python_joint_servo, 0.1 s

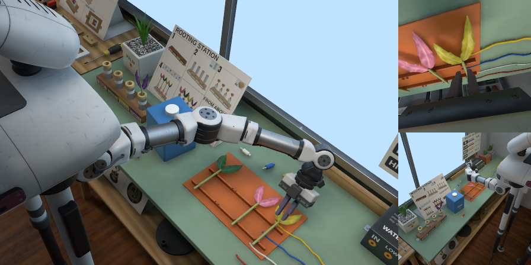R joints 4 79 91 52 68 101 122, 688 -339 65, -57 -1 -82, 0 -100 0, 14. Torso joints 670. Base. Camera -20 -645 1156, 49 48 -72, 75 -66 6
arm.servo_j([0.071, 1.381, 1.594, 0.904, 1.195, 1.768, 2.136])
arm.gripper.move(0.014)
torso.move(0.670)
base.move(0.000, 0.000, 0.000)

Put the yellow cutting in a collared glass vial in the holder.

arm.servo_j([0.059, 1.352, 1.608, 0.934, 1.212, 1.734, 2.126])
